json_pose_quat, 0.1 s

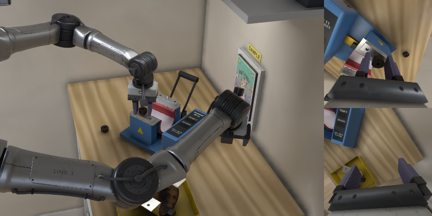R 715 -56 235, 20 44 -88, 91 -41 0, 94. L 536 254 150, 0 0 -100, -93 37 0, 37. Camera 275 -979 1003, 21 80 -56, 97 -25 2
{"right": {"position": [0.715, -0.056, 0.235], "rotation": [0.136, -0.814, -0.525, -0.208], "gripper": 0.094}, "left": {"position": [0.536, 0.254, 0.150], "rotation": [0.000, 0.562, -0.827, -0.001], "gripper": 0.037}}

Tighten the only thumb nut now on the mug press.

{"left": {"rotation": [0.001, 0.749, -0.663, -0.001]}}
